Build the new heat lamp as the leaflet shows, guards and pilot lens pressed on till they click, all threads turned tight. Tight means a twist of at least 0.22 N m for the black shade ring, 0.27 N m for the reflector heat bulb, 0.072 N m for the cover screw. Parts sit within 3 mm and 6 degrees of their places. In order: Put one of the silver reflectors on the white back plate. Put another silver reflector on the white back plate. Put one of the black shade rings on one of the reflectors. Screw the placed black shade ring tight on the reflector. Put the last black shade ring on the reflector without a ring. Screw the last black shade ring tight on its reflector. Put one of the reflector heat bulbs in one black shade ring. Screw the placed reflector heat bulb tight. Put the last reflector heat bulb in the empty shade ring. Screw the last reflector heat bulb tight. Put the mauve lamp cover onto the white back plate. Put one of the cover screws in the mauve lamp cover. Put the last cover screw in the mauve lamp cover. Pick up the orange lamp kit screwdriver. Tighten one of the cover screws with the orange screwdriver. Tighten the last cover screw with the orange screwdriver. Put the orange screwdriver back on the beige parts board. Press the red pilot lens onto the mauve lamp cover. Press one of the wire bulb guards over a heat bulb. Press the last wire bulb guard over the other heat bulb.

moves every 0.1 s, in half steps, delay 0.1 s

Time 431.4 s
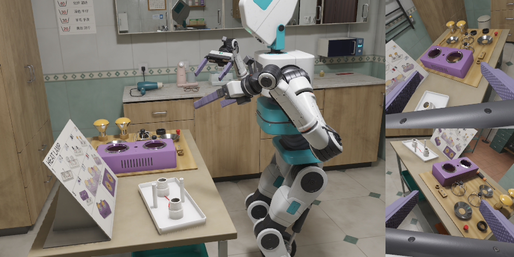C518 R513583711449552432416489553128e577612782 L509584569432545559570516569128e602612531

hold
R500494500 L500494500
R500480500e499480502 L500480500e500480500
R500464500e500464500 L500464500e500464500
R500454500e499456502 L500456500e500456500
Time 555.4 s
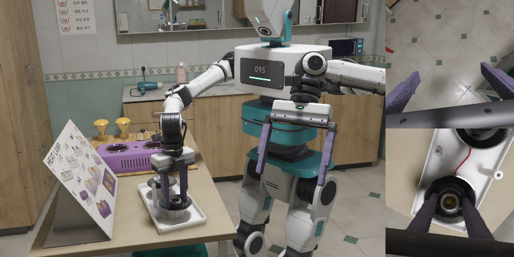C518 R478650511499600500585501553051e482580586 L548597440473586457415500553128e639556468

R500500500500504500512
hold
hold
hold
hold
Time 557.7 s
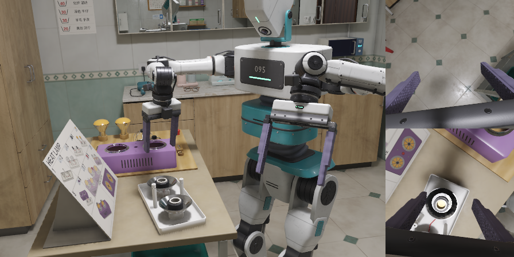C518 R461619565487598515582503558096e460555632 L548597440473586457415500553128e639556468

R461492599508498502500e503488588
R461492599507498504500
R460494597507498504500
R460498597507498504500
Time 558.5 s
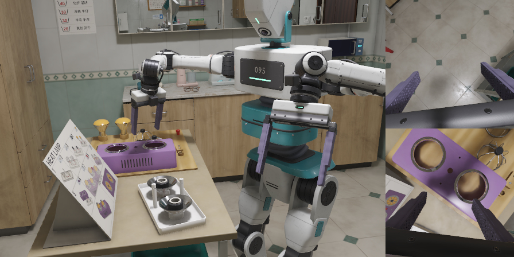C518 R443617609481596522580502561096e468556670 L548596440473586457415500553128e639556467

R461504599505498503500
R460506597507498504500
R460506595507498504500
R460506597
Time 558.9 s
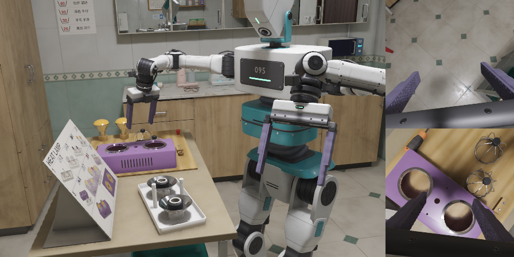C518 R436618628479594525579501562096e475557682 L548596440473586457415500553128e639556467

R460506597505500503500
R460508597505498505500
R461510597505498505500
R461510597505498503500
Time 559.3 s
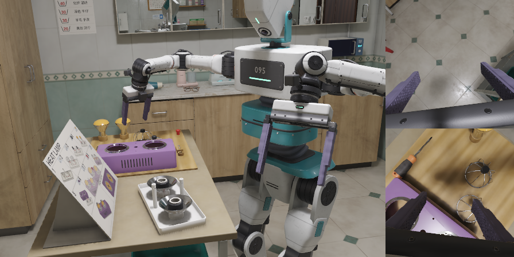C518 R426620652476593528578501563096e488559695 L548597440473586457415500553128e639556467

R461510597505498503500
R464512596505498503500
R464514596505498505500
R463516598505498505500
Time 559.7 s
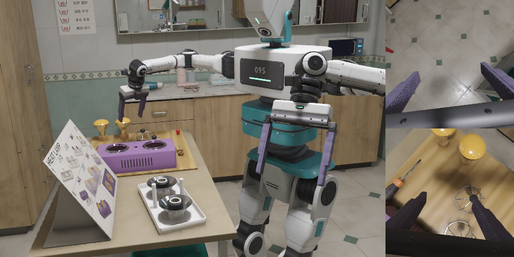C518 R418622671474592531577500564096e493559699 L548597440473586457415500553128e639556467

R463516598505498503500
R464516594505500503500
R466516586505500505500
R475512570
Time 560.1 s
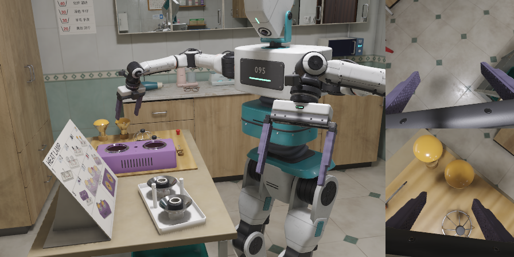C518 R410625693471590534576500565096e497559702 L548597440473586457415500553128e639556467

R483508549501498502500e503506503 Le501500498
R491506525
hold
R500500500502500501500
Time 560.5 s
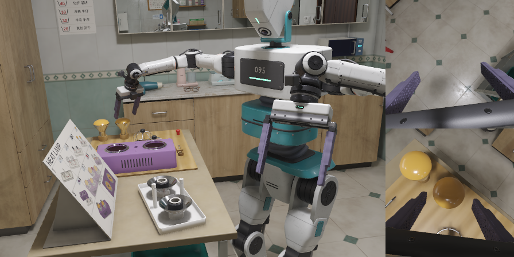C518 R406628705470589534575500566096e498559703 L548596440473586457415500553128e639556467

hold
R498502499
R490518506
R482534514
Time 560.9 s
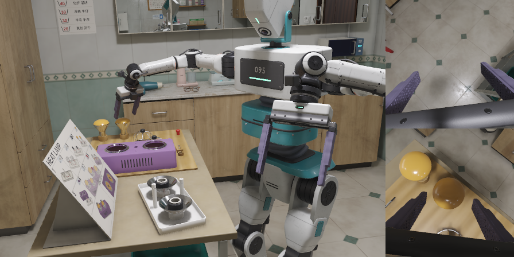C518 R406628705469588535575500566096e498559702 L548597440473586457415500553128e639556467

R479542517502500501500
R481542516501500502500
R488534513
R491524510
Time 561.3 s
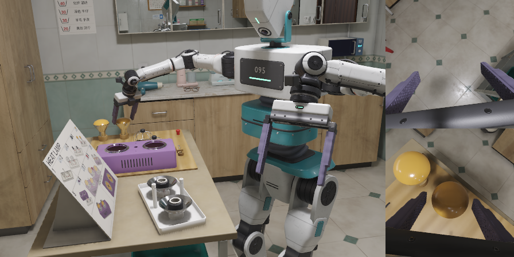C518 R402636708469588536576500566096e494559700 L548597440473586457415500553128e639556467

R495518505
R497514505
hold
hold
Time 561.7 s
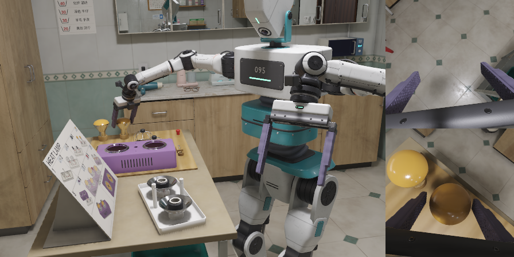C518 R400641710469588536576500566096e492560699 L548597440473586457415500553128e639556467

R498500499500500500478
hold
hold
hold
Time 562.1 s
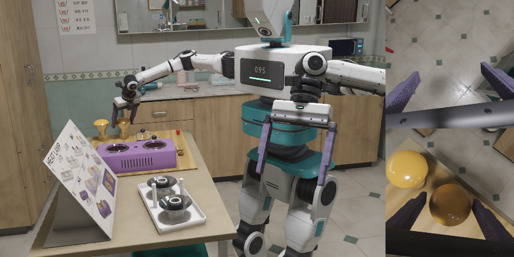C518 R400641710469588536576500565096e492560698 L548597440473586457415500553128e639556467

hold
hold
hold
hold
R500480500500500500494
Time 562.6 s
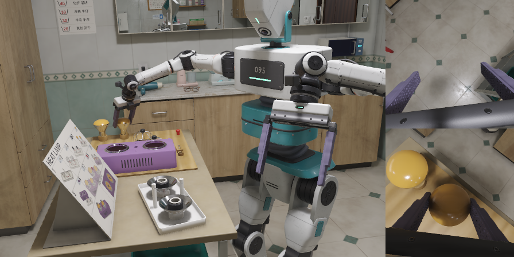C518 R400641710469588536576500566078e492560698 L548597440473586457415500553128e639556467

R501460498
R502452494
R502452484500498500500
R502456455500492500500
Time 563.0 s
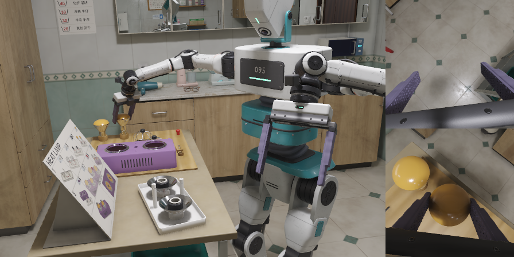C518 R400634709469588536575500566078e494559699 L548597440473586457415500553128e639556467

R504462424500486500500
R506464408500482500500
R509464403500480500500
R510466401501480498500
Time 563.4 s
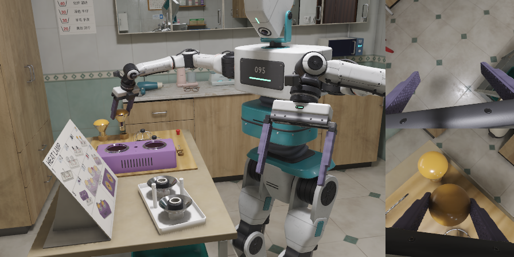C518 R401625695465588533569500573078e494559700 L548597440473586457415500553128e639556467

R512468402499480498500
R514470402498480499500
R516472403500478500500
R519474399500476500500
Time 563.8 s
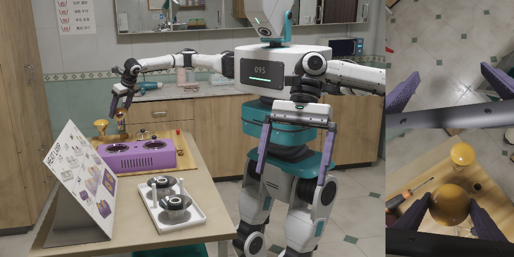C518 R404617670460588526555500584078e491559698 L548597440474586457415500553128e639556467

R521476400498476499500
R525480401499476498500
R526480401501476498500
R529484400500474500500
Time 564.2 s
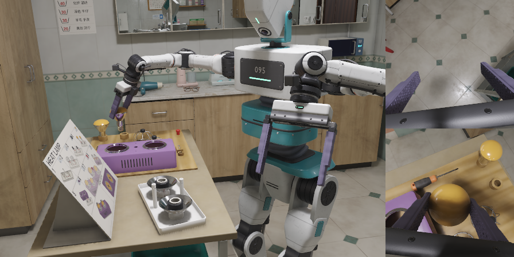C518 R409612651457588519540500591078e487559694 L548597440473586457415500553128e639556467

R531486401498472499500e475492477
R535490402498472499500
R537494402500472500500
R540498403500470500500
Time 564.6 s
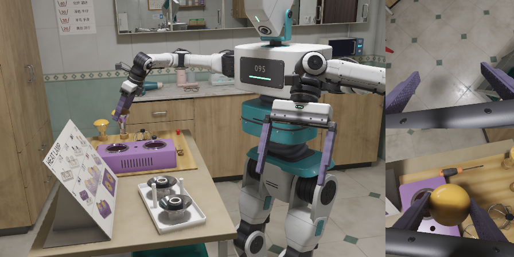C518 R417609626453588508518500598078e479558687 L548597440473586457415500553128e639555468

R542500404500468500500
R546504405498468499500
R546506405498468499500
R548506405500468500500
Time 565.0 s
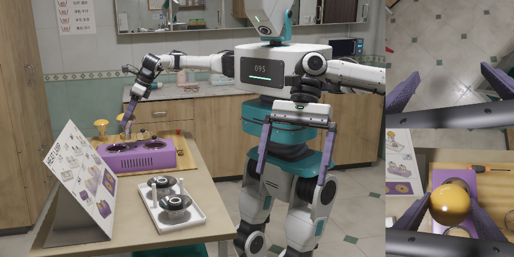C518 R427609604452588497494500600078e473559678 L548597440473586457415500553128e639556468

R550510406500468500500
R550512408498468499500
R552512408498466499500
R552514408500466500500
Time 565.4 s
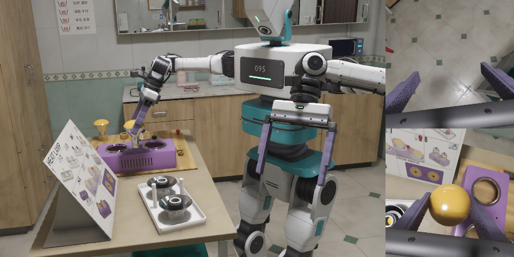C518 R438612583454588485470500595078e466561667 L548597440474586457415500553128e639555468

R552516408500468500500
R550514408500468500500
R548512407498468499500
R548512407498468499500
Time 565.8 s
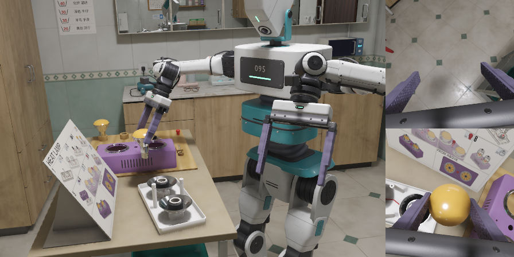C518 R449615563459588475447500585078e462564651 L548597440474586457415500553128e639555468

R546512407500470500500e488436430 Le499500502
R542510406500470500500e491434425
R536504412498474499500e498482431
R531506432499478498500e500504444
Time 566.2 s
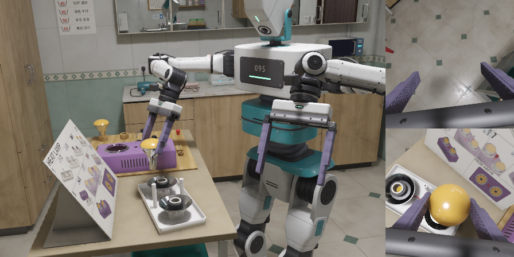C518 R458617544465588467430499572078e460556639 L548597440473586457415500553128e639556467

R519502451498484499500e502502463
R511500474e501500482 Le501498502
hold
hold
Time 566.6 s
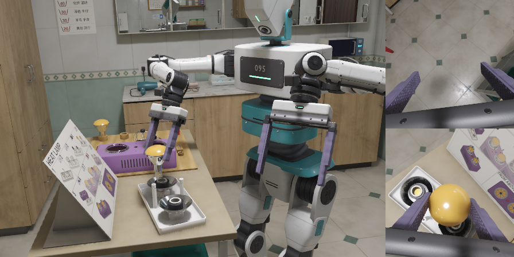C518 R463618533470588463422500563078e460557629 L548597440473586457415500553128e639555468

R498498501
hold
hold
R516492486
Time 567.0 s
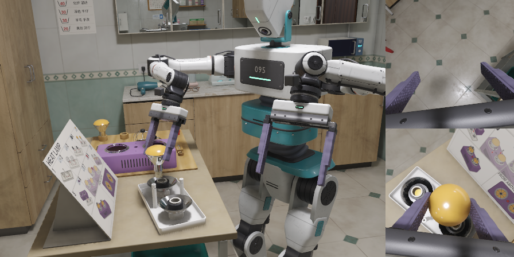C518 R463618533470588463422500563078e460557630 L548597440473586457415500553128e639555468

R532486465
R539498438
R542518420
R540532420
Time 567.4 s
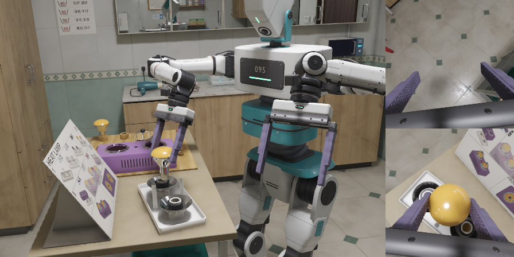C518 R469618523470588463423500563078e461556620 L548596440473586457415500553128e639555468

R538536429
R527534453
R514528477
R506516491
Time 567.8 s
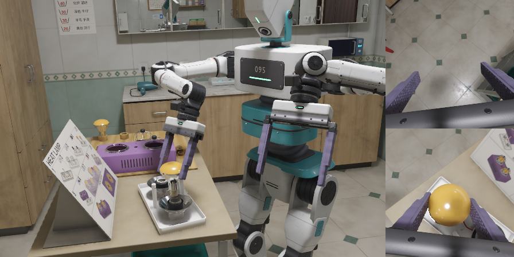C518 R476625510470588463423500563078e466561604 L548597440474586457415500553128e639555468

hold
hold
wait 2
R498504499
R498508499502498501500
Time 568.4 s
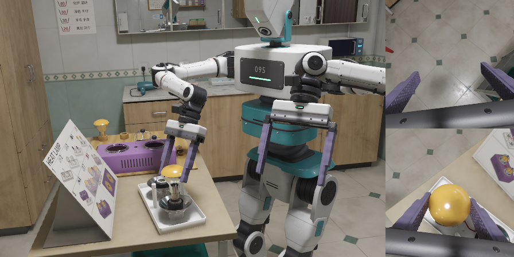C518 R477627509470588463422500563078e467562603 L548597440473586457415500553128e639555468

R499508502
R499508502e501494498
R500510500e500498500
R500508500
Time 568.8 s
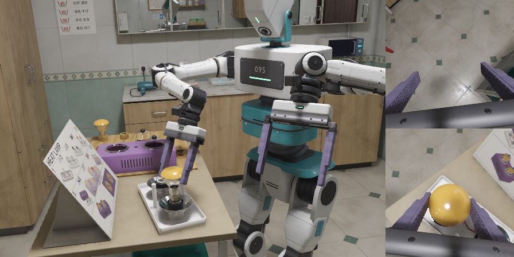C518 R477628509470588463422500563078e467562603 L548597440473586457415500553128e639555468

R500510500
R500510500
R499510502
R499508502
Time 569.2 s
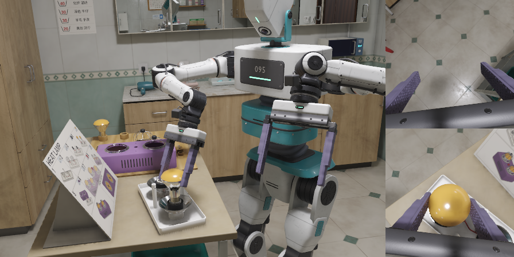C518 R477631509470588463422500562078e467563603 L548597440473586457415500553128e639555468

R499506502
hold
hold
R499502502502502501511
hold
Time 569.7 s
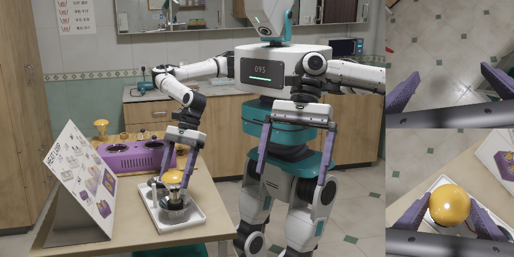C518 R477631509471588463422500562078e467564603 L548597440473586457415500553128e639555468

hold
hold
hold
hold
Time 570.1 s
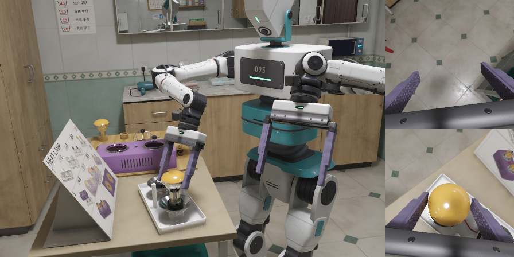C518 R477632510470588463422500563089e467564603 L548597440473586457415500553128e639555468

hold
R500500500510500492500
R501502502521500485500
R503500503524500480500
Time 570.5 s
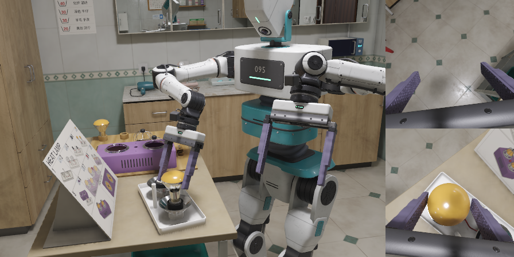C518 R477632510474591469422499563089e468563602 L548596440473586457415500553128e639555468

R505500503527500478500
R505498505527500478500
R505498505526500480500
R503498505524500481500
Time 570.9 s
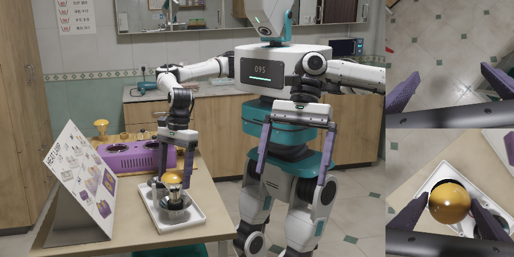C518 R478632511490599488422499563089e472562594 L548597440473586457415500553128e639555468

R503498503521500483500
R501500502513500491500
hold
hold
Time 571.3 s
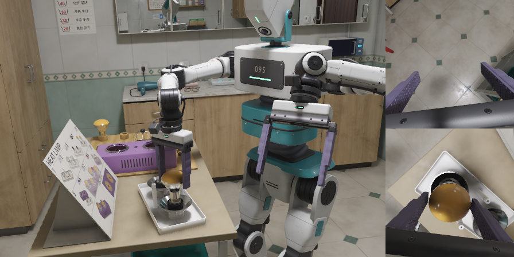C518 R478632511500600501422499563089e478562586 L548597440473586457415500553128e639555468

R501498498498500499500
R501498498498494499500
R501498498498458499500
R500500500500426500500
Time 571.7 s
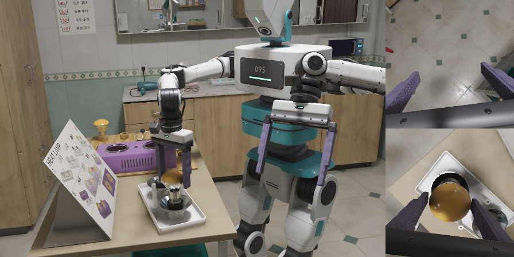C518 R478631511500600500418500558089e477562587 L548597440473586457415500553128e639555468

R500500500500444500500
R500500500500480500500
hold
R500500500500500500484
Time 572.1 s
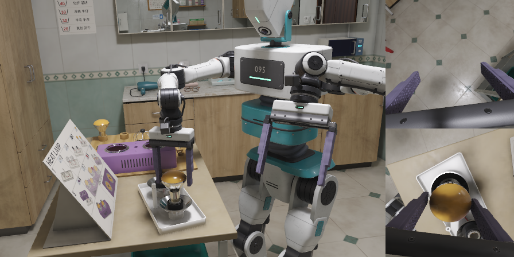C518 R478631511500600500404500528089e477562587 L548597440473586457415500553128e639555468

hold
hold
hold
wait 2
R501500498500508500500
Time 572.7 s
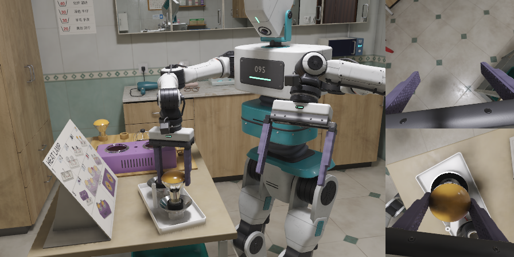C518 R478631511500600500404500528078e477562587 L548597440473586457415500553128e639555468

R501500498500544500494
R501500498500584500500
R500500500500600500500
R500500500500602500500
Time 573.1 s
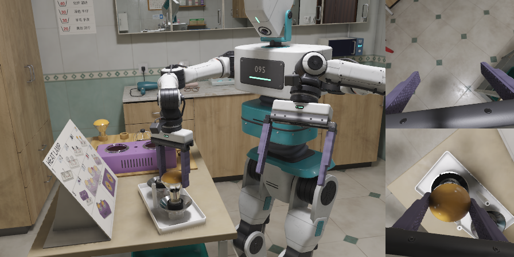C518 R478631511500600500425500566078e477562586 L548596440473586457415500553128e639555468

R500500500500604500500
R500500500500604500500
R500500500498604499500
R500500500498604499500
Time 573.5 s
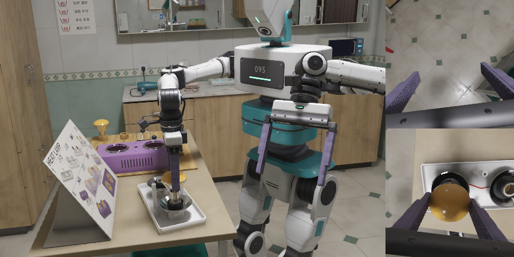C518 R478631511500600500504500600078e477563586 L548597440473586457415500553128e639555468

R500500500498604499500
R500500500498604499500
R500500500498604499500
R500500500498598499500
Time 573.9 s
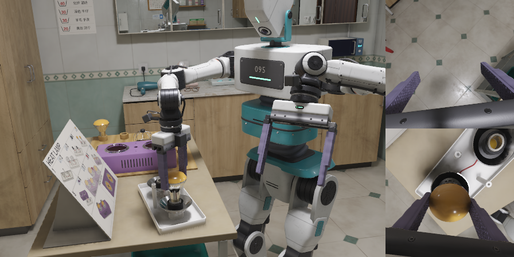C518 R478632511500600500568500574078e478563586 L548597440473586457415500553128e639555468

R500500500500572500500
R501500502500544500500
R501500502500522500500
hold
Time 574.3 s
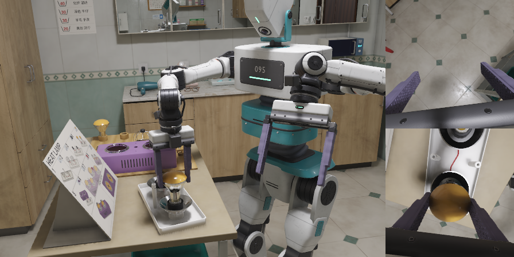C518 R478632511500600500594500533078e477563586 L548597440473586457415500553128e639555468

hold
R501500502500498500511
hold
hold
hold
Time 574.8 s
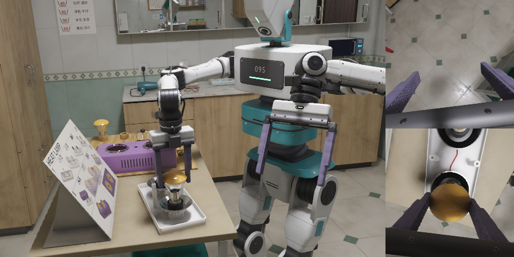C518 R478632511500600500594500533080e477563586 L548597440473586457415500553128e639555468

R498500499500492500500
R499500498500454500500
R501500498500414500500
R500500500499396502500
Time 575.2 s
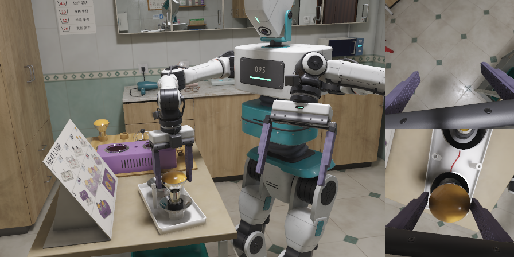C518 R478632511500600500588500547089e477563586 L548597440473586457415500553128e639555468

R500500500499392502500
R500500500500392500500
R500500500500394500500
R500500500500394500500
